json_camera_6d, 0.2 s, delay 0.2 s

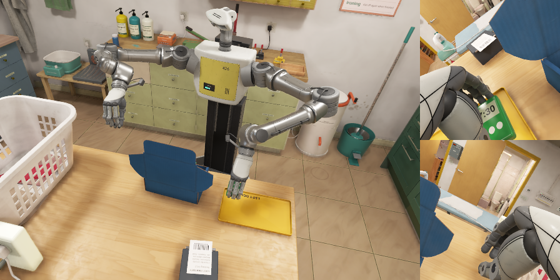R -376 -67 1115, 3 97 26, -21 26 -94, 14, tips 16 36 134, 25 65 135, 6 66 136, -11 66 131. L 95 194 1107, -12 77 62, 23 -59 77, 71, tips 12 -8 134, 25 -94 135, 7 -95 135, -11 -95 132. Base. Camera 927, 7 -78 -63
{"right": {"position": [-0.376, -0.067, 1.115], "rotation": [0.977, 0.022, -0.212, -0.211, 0.256, -0.943], "gripper": 0.014, "thumb": [0.016, 0.036, 0.134], "index": [0.025, 0.065, 0.135], "middle": [0.006, 0.066, 0.136], "ring": [-0.011, 0.066, 0.131]}, "left": {"position": [0.095, 0.194, 1.107], "rotation": [-0.967, -0.232, 0.107, 0.228, -0.590, 0.775], "gripper": 0.071, "thumb": [0.012, -0.008, 0.134], "index": [0.025, -0.094, 0.135], "middle": [0.007, -0.095, 0.135], "ring": [-0.011, -0.095, 0.132]}, "base": [0.000, 0.000, 0.000]}

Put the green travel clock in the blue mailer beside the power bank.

{"right": {"position": [-0.376, -0.068, 1.116], "rotation": [0.977, 0.022, -0.212, -0.211, 0.256, -0.943], "gripper": 0.014, "thumb": [0.016, 0.036, 0.134], "index": [0.025, 0.066, 0.136], "middle": [0.006, 0.066, 0.136], "ring": [-0.011, 0.066, 0.131]}, "left": {"position": [0.035, 0.137, 1.120], "rotation": [-0.957, -0.258, 0.134, 0.266, -0.589, 0.764], "gripper": 0.056, "thumb": [0.012, -0.027, 0.133], "index": [0.024, -0.084, 0.135], "middle": [0.006, -0.088, 0.135], "ring": [-0.011, -0.092, 0.132]}, "base": [0.000, 0.000, 0.000]}
